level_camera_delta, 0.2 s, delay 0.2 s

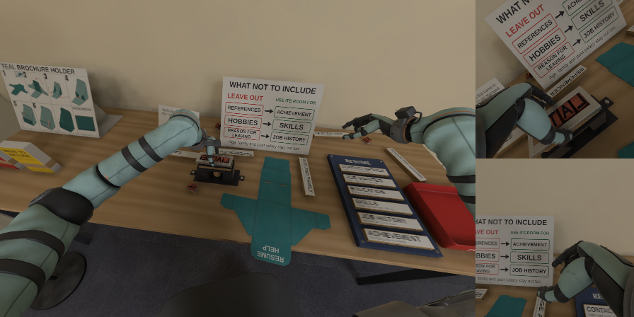R 346 306 389, -65 71 28, 40 1 92, 27, tips 13 12 104, 13 66 106, 5 37 62. L -70 433 379, 19 97 -18, -13 -15 -98, 30, tips 12 -11 105, 13 -69 105, 5 -38 53. Base. Camera 1344, 2 75 66, 100 -3 0

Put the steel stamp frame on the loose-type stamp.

R500500501500500500501t500500500i500500500m500500500 L500508500505500499485t503477495i502523496m500500500
